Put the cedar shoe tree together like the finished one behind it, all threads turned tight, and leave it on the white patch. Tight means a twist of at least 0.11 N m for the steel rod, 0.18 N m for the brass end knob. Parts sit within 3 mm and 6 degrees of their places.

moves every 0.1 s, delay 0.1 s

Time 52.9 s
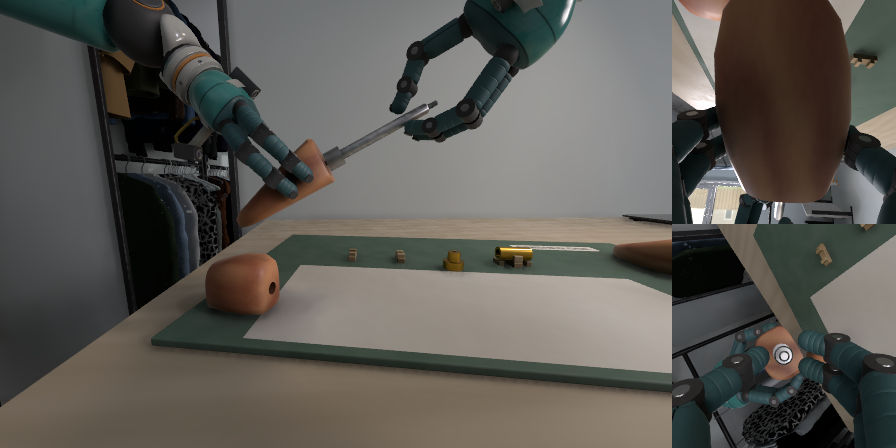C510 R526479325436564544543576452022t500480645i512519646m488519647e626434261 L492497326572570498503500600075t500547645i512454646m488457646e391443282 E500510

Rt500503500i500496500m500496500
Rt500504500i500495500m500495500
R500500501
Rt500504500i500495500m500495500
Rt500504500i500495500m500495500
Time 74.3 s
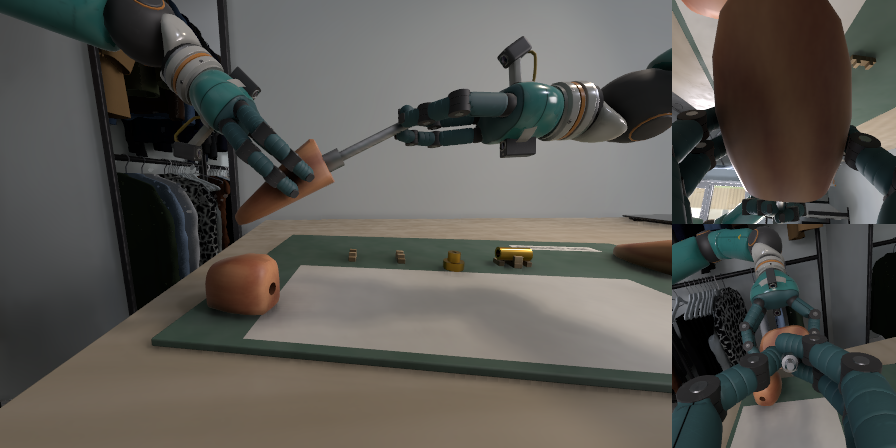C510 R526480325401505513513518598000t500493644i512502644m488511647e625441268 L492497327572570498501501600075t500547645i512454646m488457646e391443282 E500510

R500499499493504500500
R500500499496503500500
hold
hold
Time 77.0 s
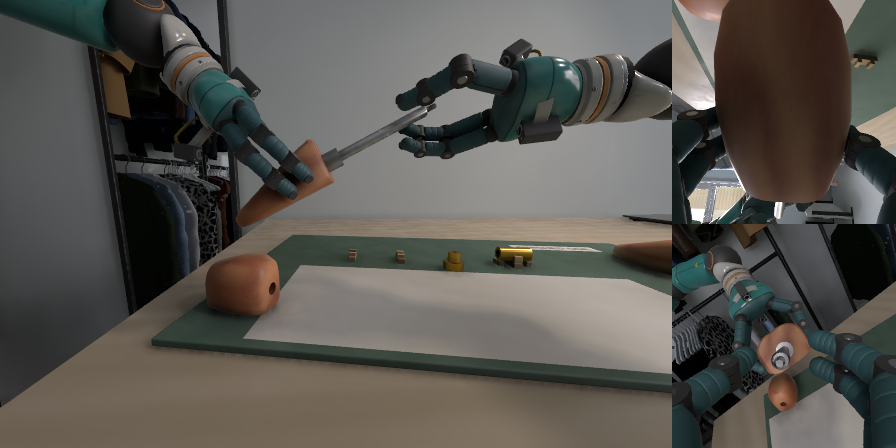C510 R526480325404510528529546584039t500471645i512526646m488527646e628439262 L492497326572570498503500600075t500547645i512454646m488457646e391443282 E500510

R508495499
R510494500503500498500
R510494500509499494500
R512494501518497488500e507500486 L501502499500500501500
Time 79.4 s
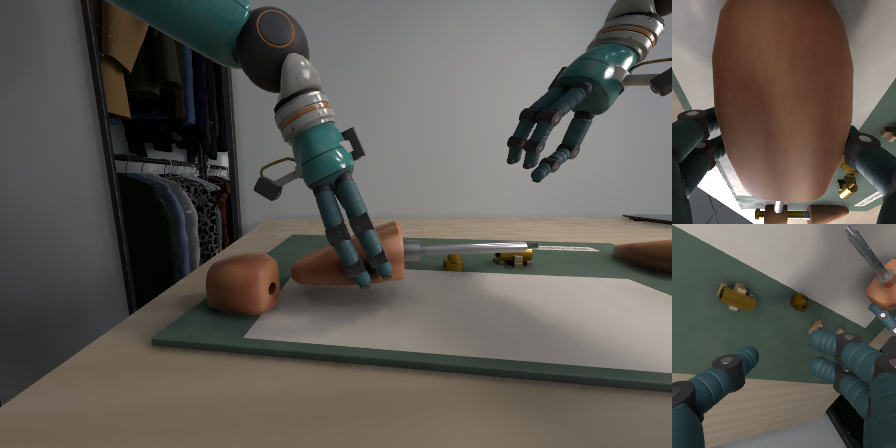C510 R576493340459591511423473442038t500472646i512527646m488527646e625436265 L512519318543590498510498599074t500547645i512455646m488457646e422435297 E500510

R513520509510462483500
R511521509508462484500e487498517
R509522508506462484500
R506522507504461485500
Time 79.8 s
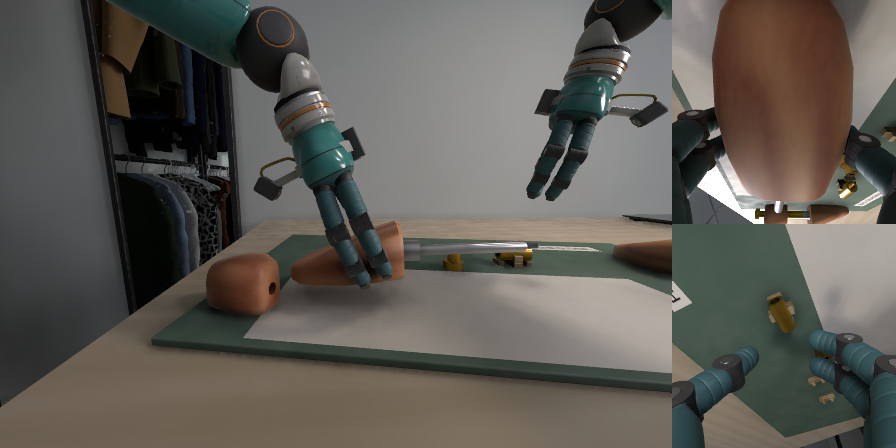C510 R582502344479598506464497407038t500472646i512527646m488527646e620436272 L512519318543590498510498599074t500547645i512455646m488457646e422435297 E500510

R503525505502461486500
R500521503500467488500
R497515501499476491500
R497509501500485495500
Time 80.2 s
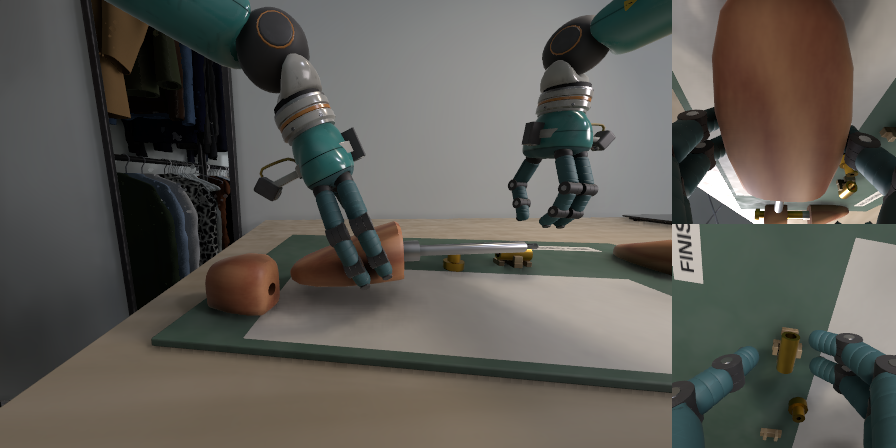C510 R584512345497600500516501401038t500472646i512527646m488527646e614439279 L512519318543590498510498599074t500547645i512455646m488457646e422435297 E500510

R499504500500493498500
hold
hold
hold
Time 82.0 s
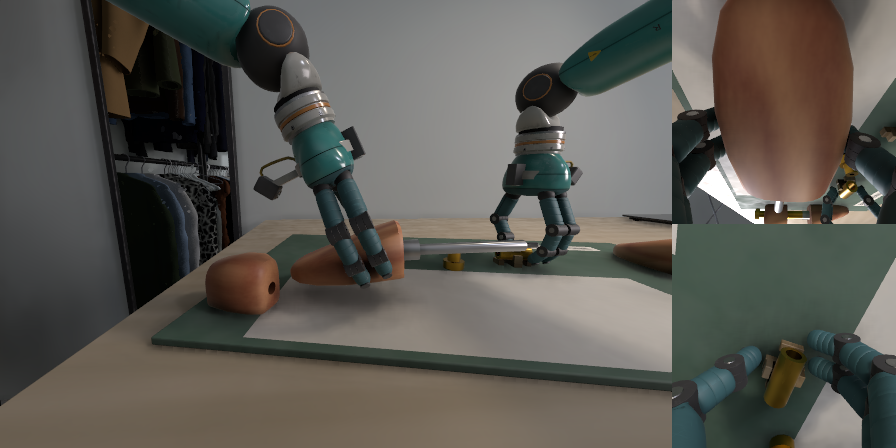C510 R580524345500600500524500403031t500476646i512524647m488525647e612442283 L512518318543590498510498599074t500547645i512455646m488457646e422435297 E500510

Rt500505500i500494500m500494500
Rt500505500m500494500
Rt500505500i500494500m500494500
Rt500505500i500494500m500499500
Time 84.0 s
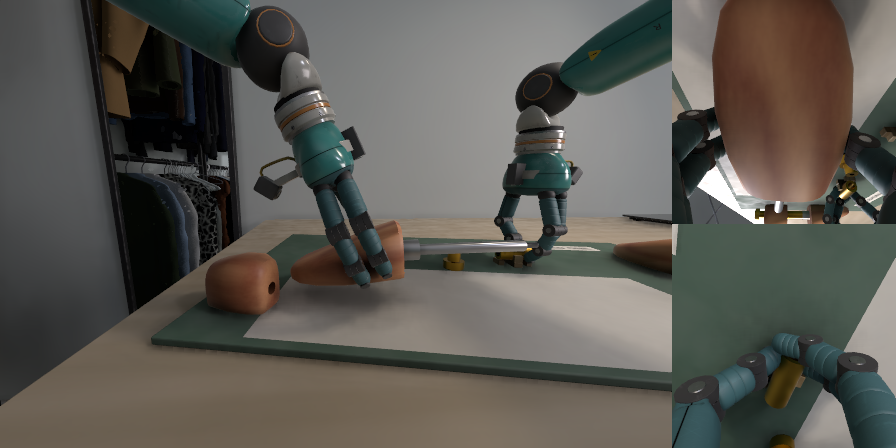C510 R580524345500600500524500403002t500490645i512499643m488519647e612442283 L512518318543590498510498599074t500547645i512455646m488457646e422435297 E500510

R500492500
R500489500
R500487500
R500485500t500511495i500498499m500485495
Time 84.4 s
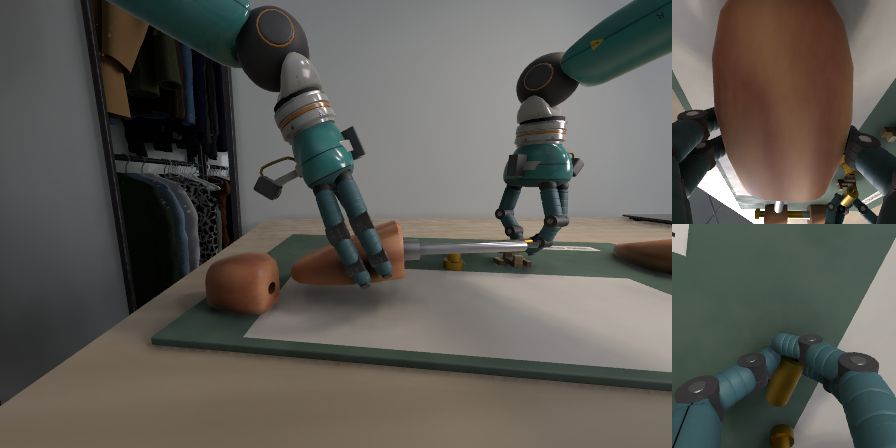C510 R580519345500600500524500403002t500490645i512500643m488519647e613440282 L512518318543590498510498599074t500547645i512455646m488457646e422435297 E500510

R501485498t500514493i500496498m500483494
R500484494t500517492i500494497m500481493
R499484483t500519490i500492496m500478492
R497485470t500521488i500491495m500476490
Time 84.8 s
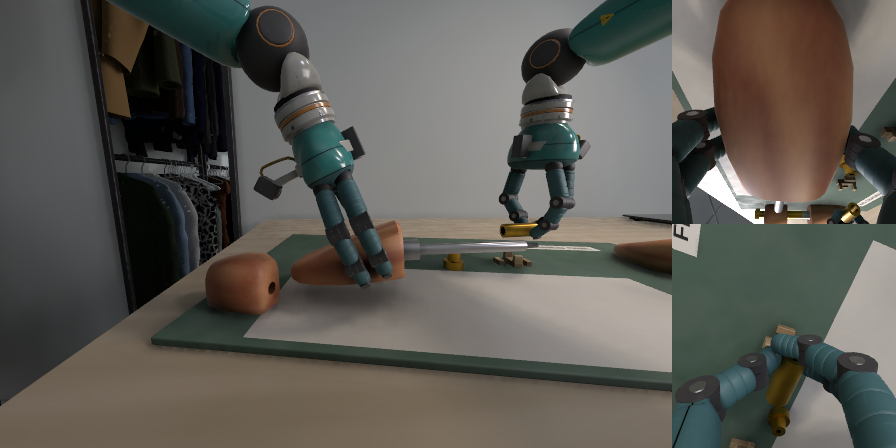C510 R580513342500600500524500403001t500491645i512498642m488520647e615438279 L512518318543590498510498599074t500547645i512455646m488457646e422435297 E500510

R496489460500500499500t500523487i500489494m500474489e518490475
R494494455500499499500i500490494m500473488e518492474
R490498454i500490494
R487502457
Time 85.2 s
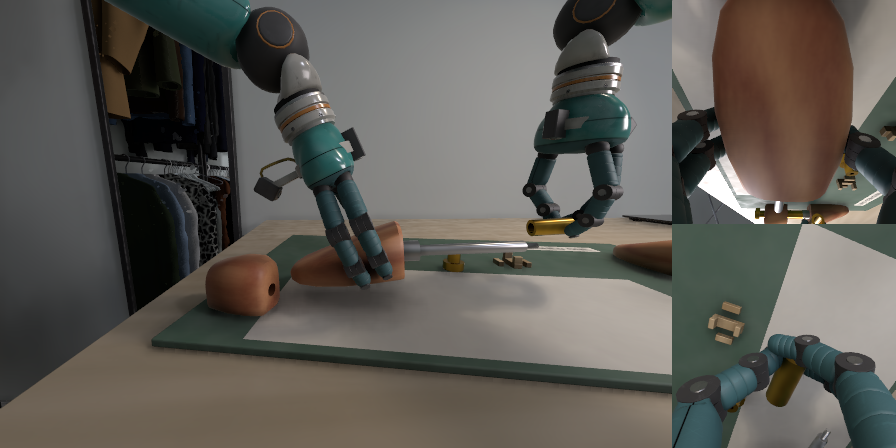C510 R577510323501600501525500403000t500492644i512497642m488520647e623435268 L512519318543590498510498599074t500547645i512455646m488457646e422435297 E500510

R485504467499500499500
R484505481
R487504491
R494502497
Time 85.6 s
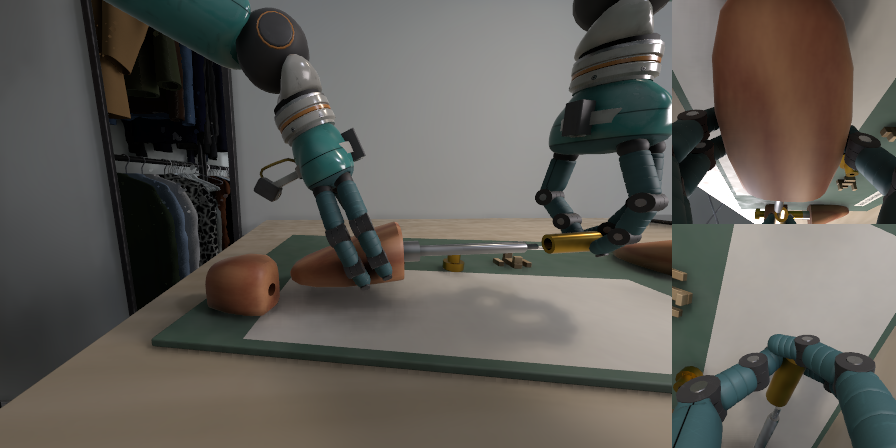C510 R570512314502600500525500403000t500492644i512497642m488520647e623435266 L512519318543590498510498599074t500547645i512455646m488457646e422435297 E500510

R499500500499499501500
R500500500
R500500500
hold
R499500500500500501500
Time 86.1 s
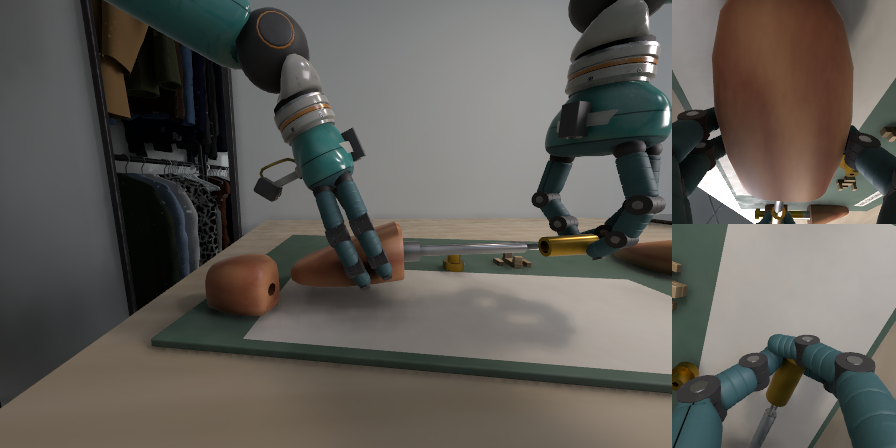C510 R570512314501600499526499403000t500492644i512497642m488520647e623435267 L512519318543590498510498599074t500547645i512455646m488457646e422435297 E500510

R498500499500500502500
R497500499500500502500
R496500500
R495501500500500501500
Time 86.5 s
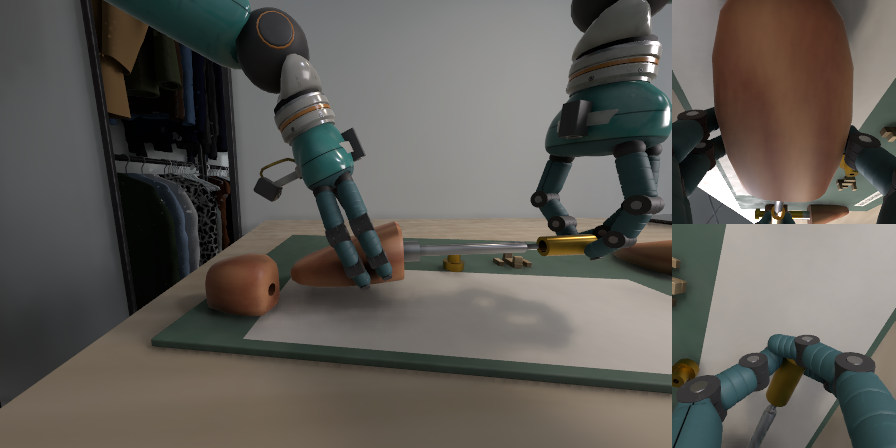C510 R569512313499600499526500403000t500492644i512497642m488520647e623436267 L512519318543590498510498599074t500547645i512455646m488457646e422435297 E500510

R494501500m500472487
R495500500
R495500501
R495500501
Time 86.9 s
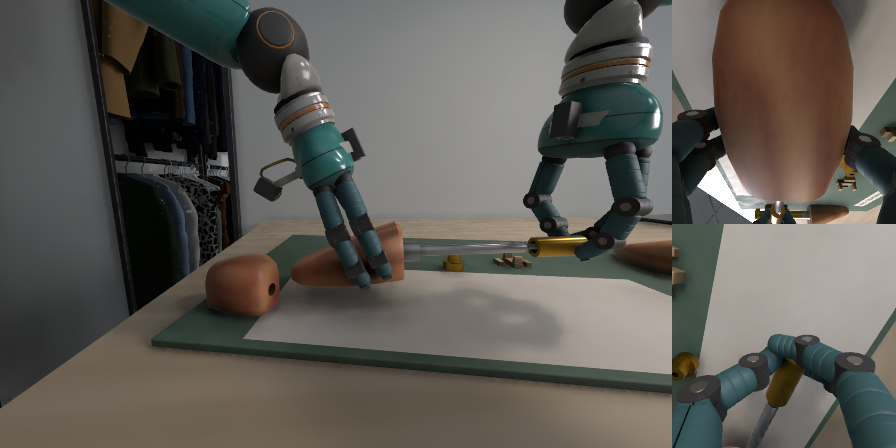C510 R567513314498600499526500403000t500492644i512497642m488520647e622435268 L512519318543590498510498599074t500547645i512455646m488457646e422435297 E500510

R494500501
R494500501
R495500501
R495500500
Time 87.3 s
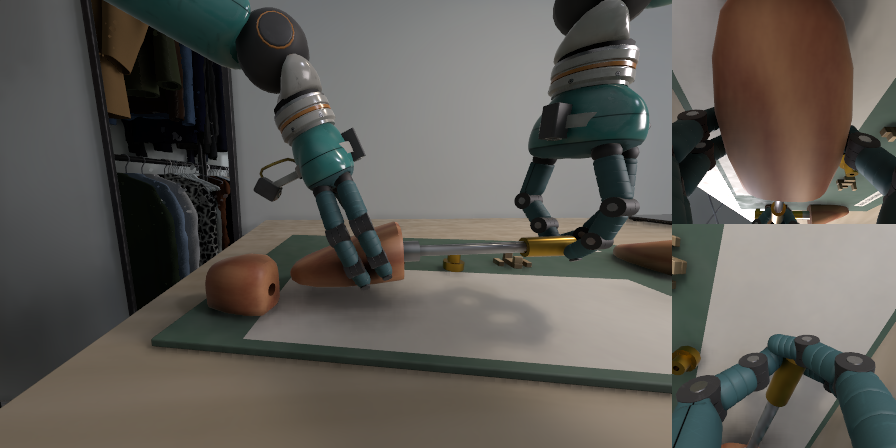C510 R564513314498600499526500403000t500492644i512497642m488520647e621435270 L512519318543590498510498599074t500547645i512455646m488457646e422435297 E500510

R495500500e496495502
R495500500
R495500501t500521488 L500499500
R495500501
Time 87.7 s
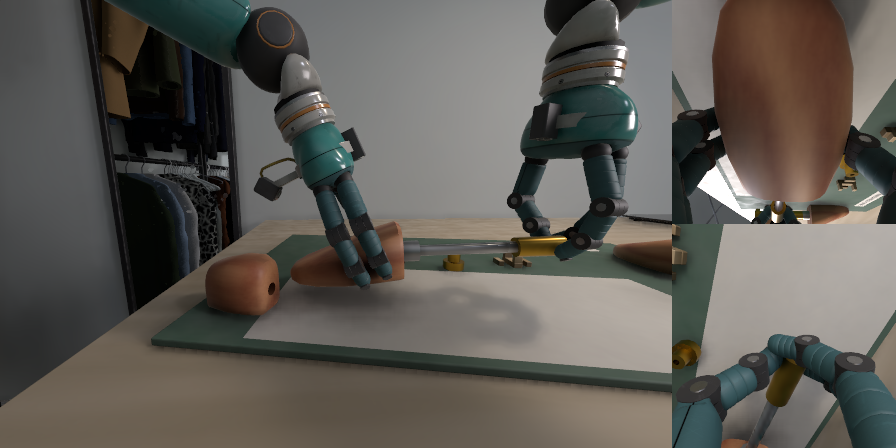C510 R562513314498600500526500403000t500492644i512497642m488520647e619434271 L512519318543590498510498599074t500547645i512455646m488457646e422435297 E500510

R495500500
R494500500
R494500501
R495500501
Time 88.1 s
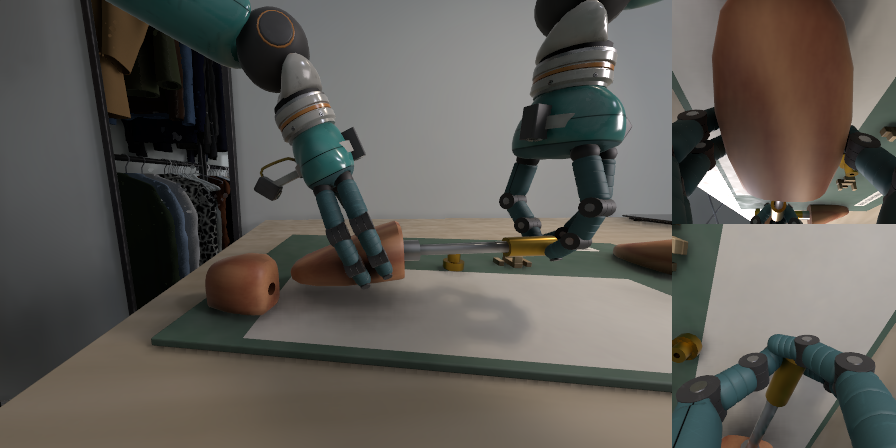C510 R560513315498600500526500403000t500492644i512497642m488520647e618433273 L512518318543590498510498599074t500547645i512455646m488457646e422435297 E500510

R496500500
R496500500
R497500500
hold
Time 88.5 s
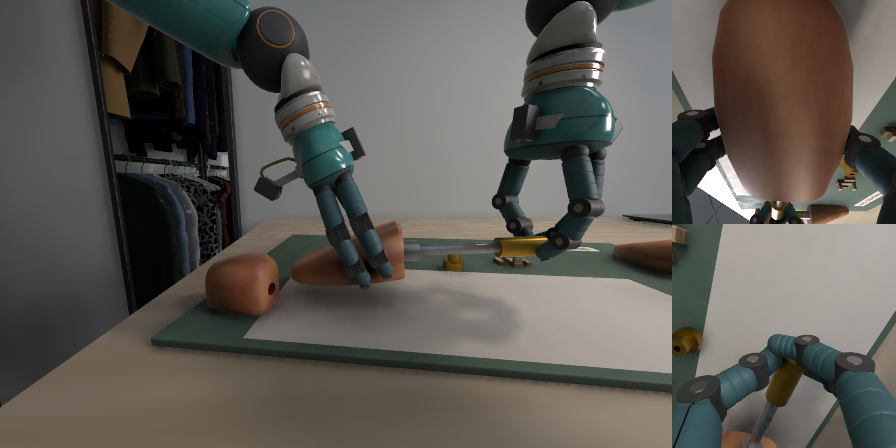C510 R558513315498600500526500403000t500492644i512497642m488520647e616433274 L512519318543590498510498599074t500547645i512455646m488457646e422435297 E500510

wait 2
Rt500511495i500495497m500485494
Rt500501500i500499500m500499500
Rt500499500i500502500m500501500
Rt500498500i500503500m500503500
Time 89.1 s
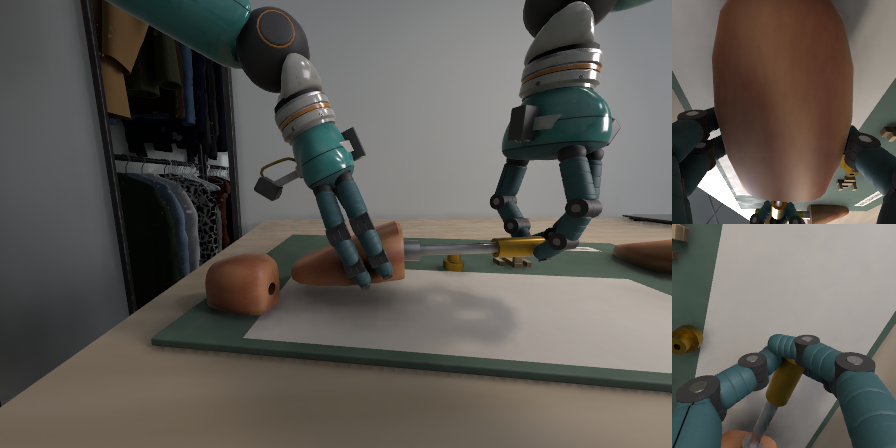C510 R558513315498600500526500403002t500490645i512497642m488521647e617433274 L512519318543590498510498599074t500547645i512455646m488457646e422435297 E500510

Rt500497499i500504500m500503500
Rt500491500i500514502m500507500
Rt500482500i500526503m500515499
Rt500476501i500533504m500521499
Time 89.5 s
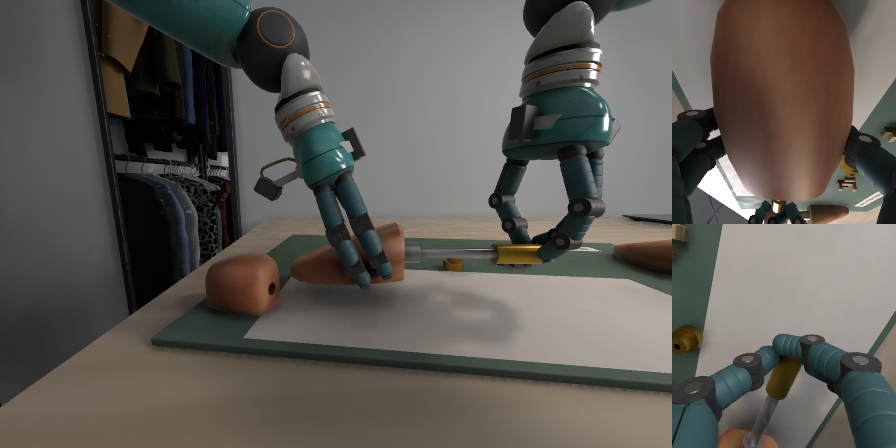C510 R558513315498600500526500403014t500485645i512505643m488526647e617433274 L512519318543590498510498599074t500547645i512455646m488457646e422435297 E500510

Rt500472501i500535503m500525500
Rt500478500i500527501
Ri500517500m500509500
Rm500500499
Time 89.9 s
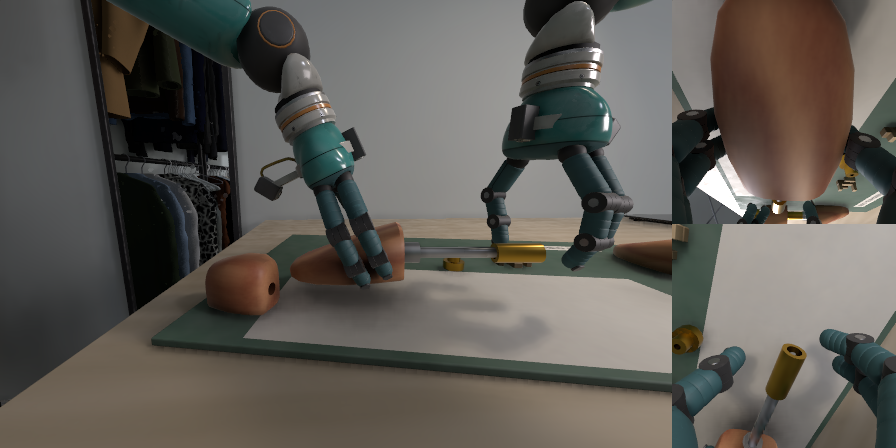C510 R558513315498600500526500403074t500455646i512542647m488550647e617433274 L512519318543590498510498599074t500547645i512455646m488457646e422435297 E500510

Rm500496499
hold
Rm500498500
hold
R500499500
R500497500
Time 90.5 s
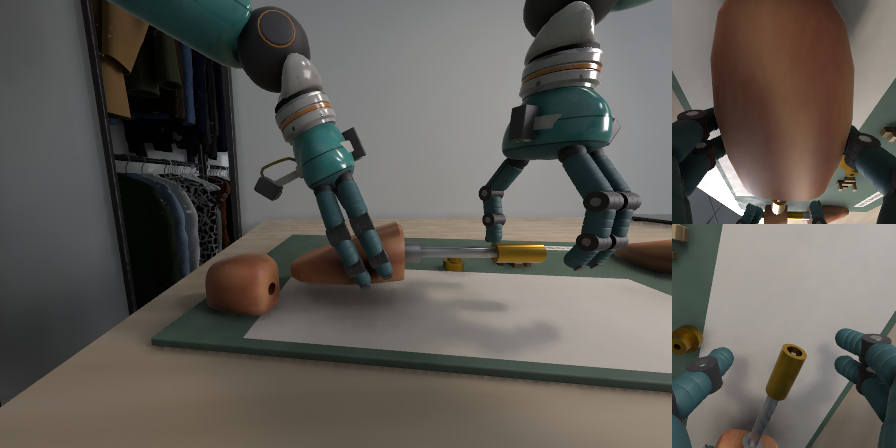C510 R558513315498600500526500403078t500452645i512547646m488547646e617433274 L512519318543590498510498599074t500547645i512455646m488457646e422435297 E500510

R500494500
R500490500
R499485503500501500500 L499497504499500499500
R498480507500503500500 L497492511
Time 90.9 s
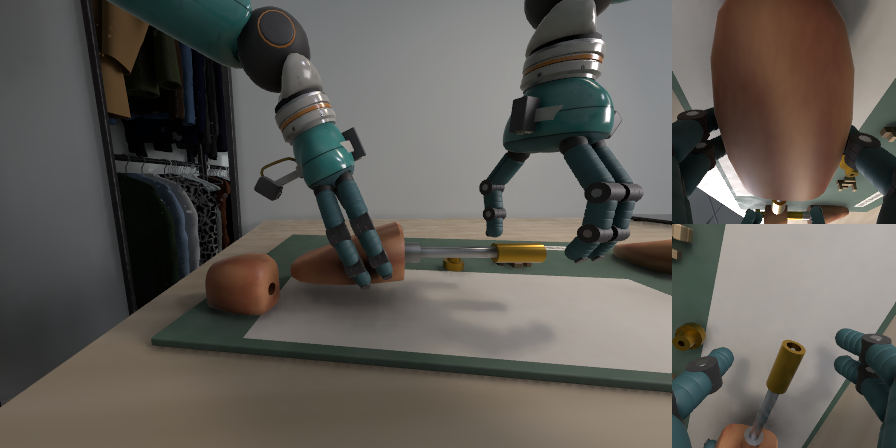C510 R558509315498600500526500403078t500452645i512547646m488547647e617432273 L512518318543590498510498599074t500547645i512455646m488457646e422435297 E500510

R487475509500506499500 L489488519500500498500
R472469510500508499500 L476485524
R456469506500510499500e466479518 L463486524500500498500
R446476501500511500500e458478520 L455488520500500497500
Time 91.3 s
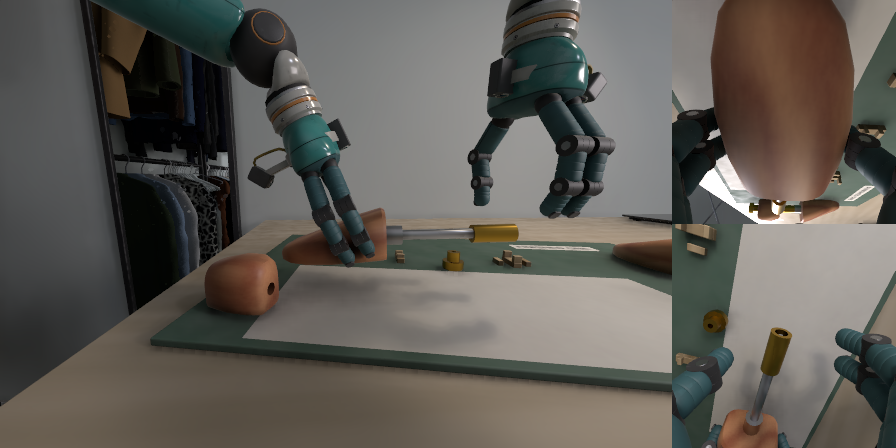C510 R549497319499600500516500401078t500452645i512547646m488547647e607426278 L505513327544590497510498599074t500547645i512455646m488457646e413438295 E500510

R441485496500511500500e454482521 L452490516
R440492493499511500500e451486520 L451492514500500498500
R440498491499510500500 L451495511500500498500
R439502490500510500500 L450496509500500498500
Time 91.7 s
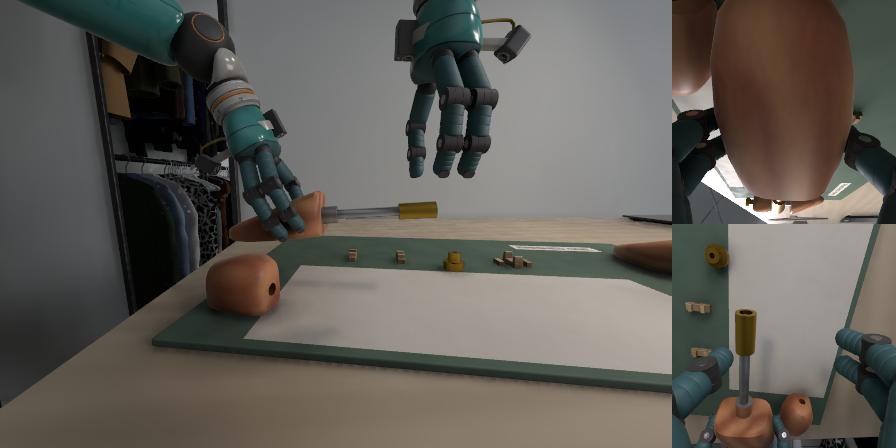C510 R524492318499600499499499400078t500452645i512547646m488547647e586419287 L484510334547588497510498599074t500547645i512455646m488457646e398441288 E500510

R439507488500511500500 L449496509500500498500e474504480
R440512487500511500500 L448497508500500498500
R444518487500511500500 L450497506
R448525488500511500500e448507506 L451497505500499498500
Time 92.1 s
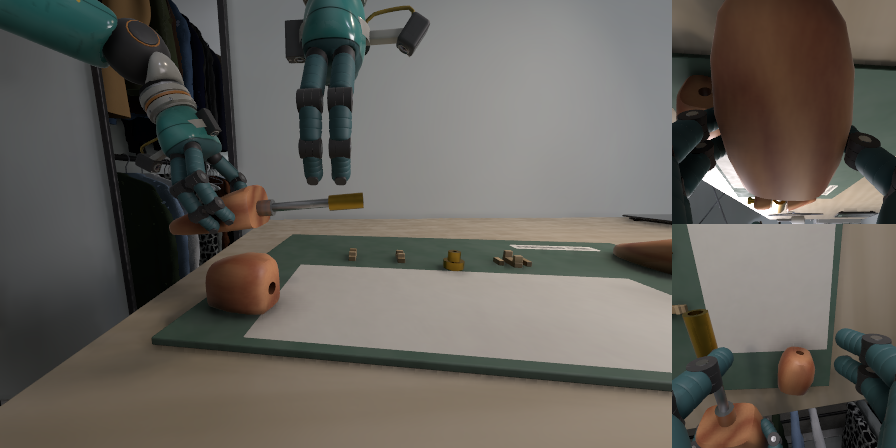C510 R497495313500600500483500401078t500452645i512547646m488547647e562419292 L461508337549587497510498599074t500547645i512455646m488457646e387443279 E500510

R461528491500509500500e459509504 L458499504
R478526495500506500500e476510504 L470499503
R492519498500504501500e490507503 L483499502
L494499501500500499500
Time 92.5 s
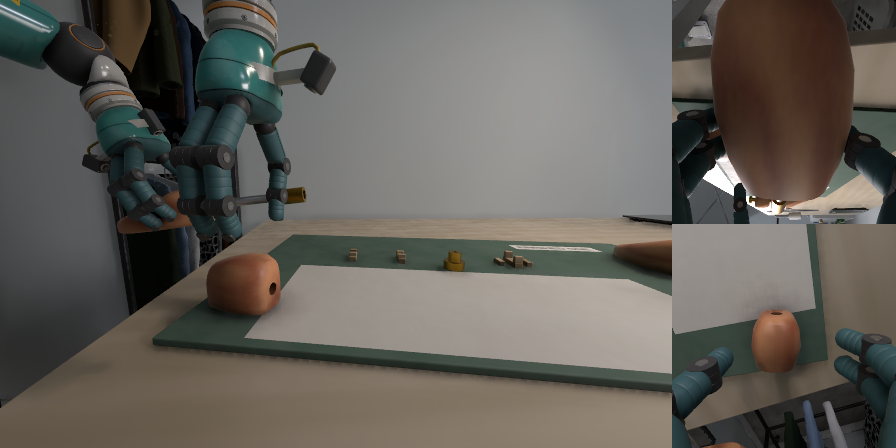C510 R483507310501600500471500404078t500452645i512547646m488547647e550423294 L445508339550587497510498600074t500547645i512455646m488457646e383444274 E500510

hold
hold
R500500500 L500499500
R499502501t500502500i500498500m500498500
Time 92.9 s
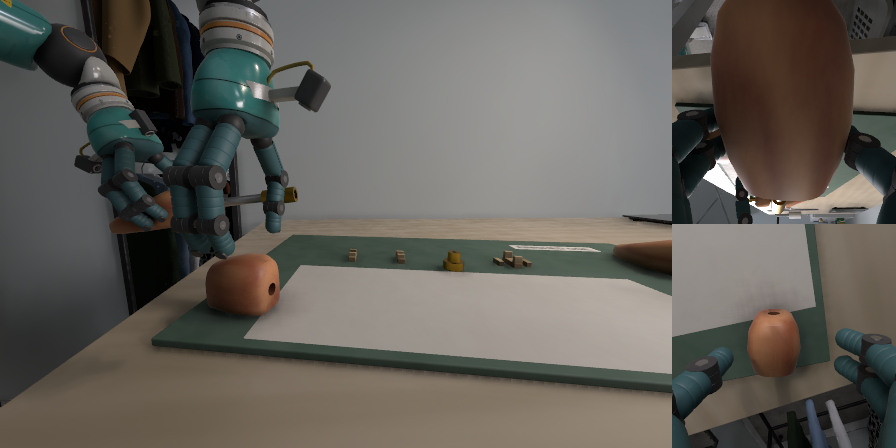C510 R482508310500600500471500404078t500452645i512547646m488547647e550423294 L445508339551586497510497600074t500547645i512455646m488457646e382445274 E500510

R498506503t500510500i500492500m500492500
R496511506500501500500t500503500i500497500m500497500
R495517507500502500500t500511500i500491500m500491500
R495522507500502500500t500497500i500502500m500502500
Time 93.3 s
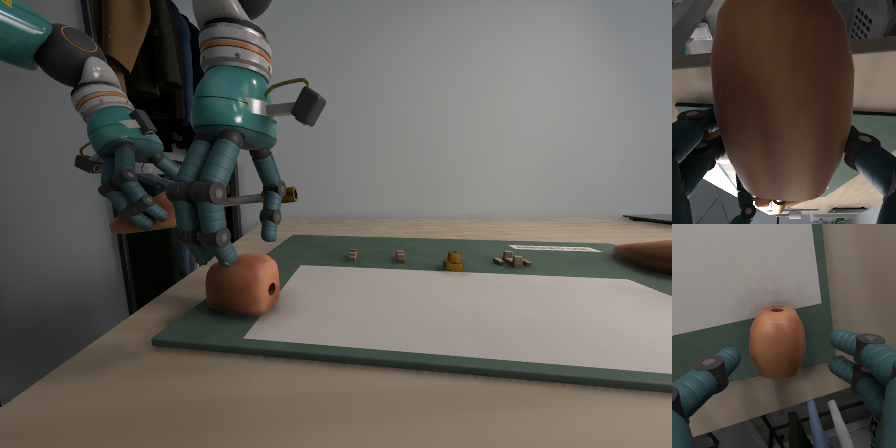C510 R481512312500600500469500405067t500458645i512542646m488542647e547426295 L445508339551586497510497600074t500547645i512455646m488457646e382445274 E500510

R496524506500502500500i500503500
R496521504500502500500t500494500
R498515501
R500509500500501500500
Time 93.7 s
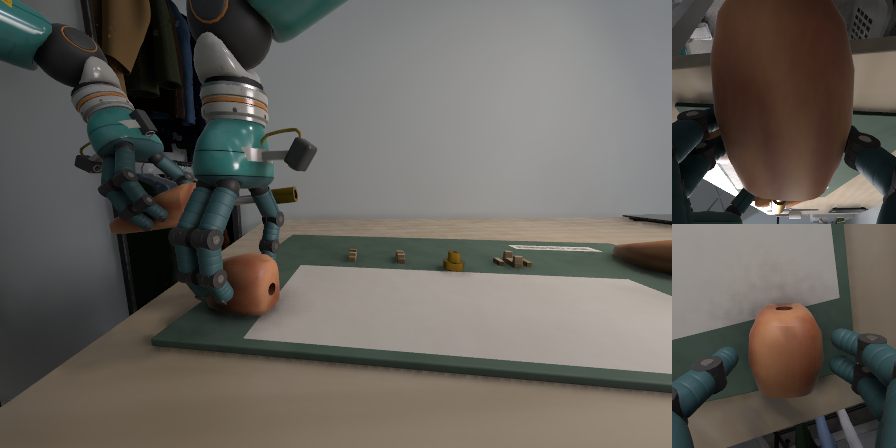C510 R479521314500600500467500406072t500455645i512544646m488544647e544432297 L445508339550586497510498600074t500547645i512455646m488457646e382445274 E500510

hold
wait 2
Rt500505500i500495500m500495500
hold
Rt500505500i500495500m500495500
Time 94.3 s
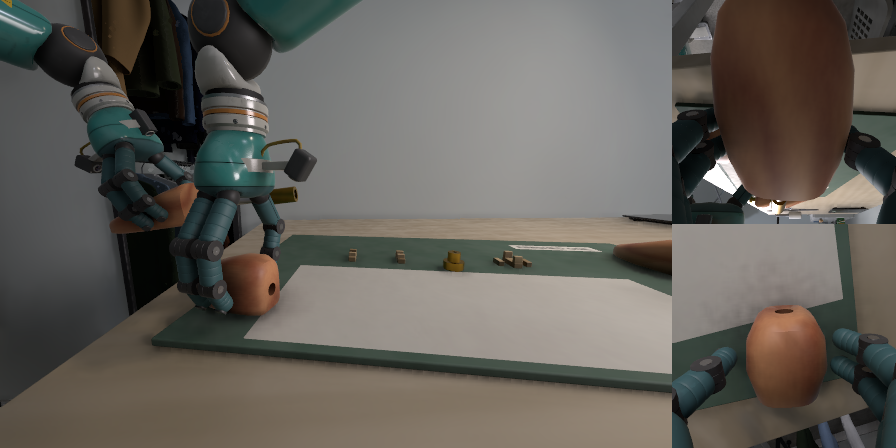C510 R480522314500600500466500406069t500457646i512543646m488543647e544432297 L445508339551586497510497600074t500547645i512455646m488457646e382445274 E500510

Rt500505500i500495500m500495500
Rt500505500i500495500m500495500
Rt500505500i500495500m500495500
Rt500505500i500495500m500495500
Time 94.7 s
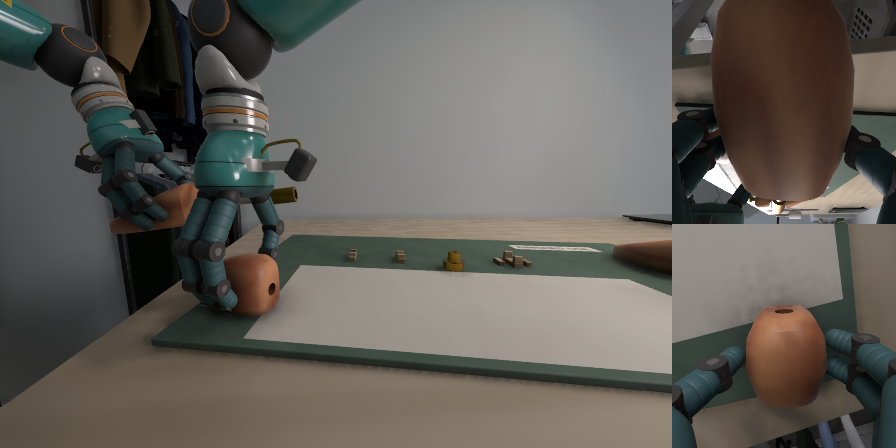C510 R480522314500600500466500406059t500462646i512538646m488538647e544432297 L445508339551586497510498600074t500547645i512455646m488457646e382445274 E500510

Rt500505500i500495500m500495500
Rt500500499i500499500m500499500
Rt500510498i500493499m500493499
Rt500521495i500485497m500485497
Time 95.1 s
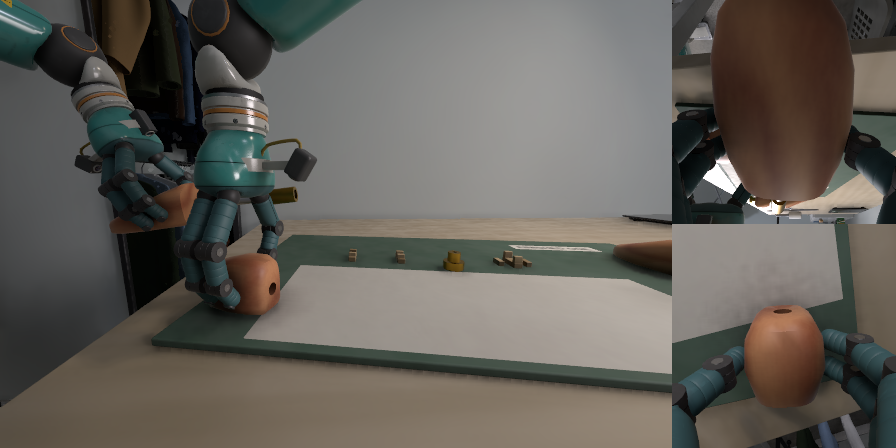C510 R480522314500600500466500406053t500464645i512534647m488534647e544432297 L445508339551586497510498600074t500547645i512455646m488457646e382445274 E500510

Rt500529491i500479495m500478495
R500499500i500479495
R500498500t500527491i500477494m500476494
R499494500
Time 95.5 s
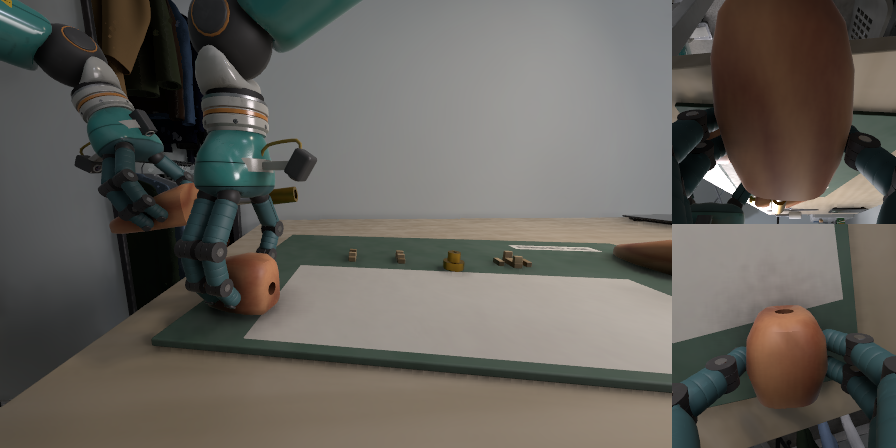C510 R480522314500600500466500406049t500468645i512534646m488534647e544432297 L445508339551586497510498600074t500547645i512455646m488457646e382445274 E500510

R499489500
R502484500
R506480500
R517478499500499500500
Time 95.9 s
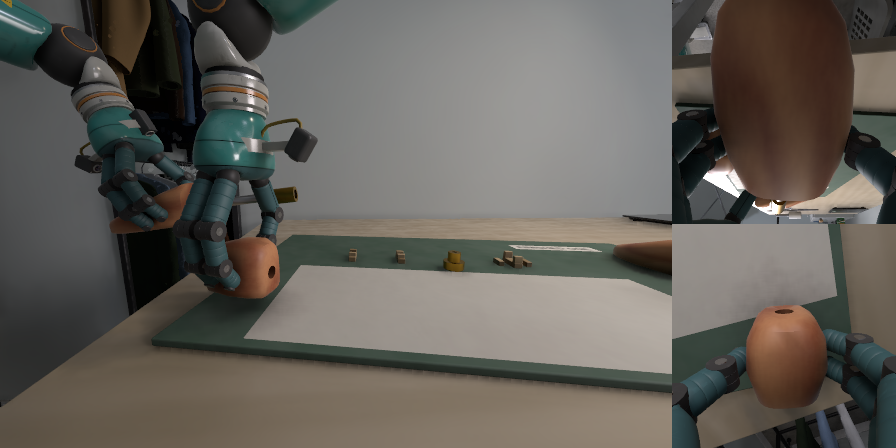C510 R481515314500600500466500406049t500468645i512534646m488534647e546428296 L445508339551586497510497600074t500547645i512455646m488457646e383445274 E500510

R533476499500498499500
R546477499500497498500
R553483499500496498500
R556489498500496498500e548486489 L504499498
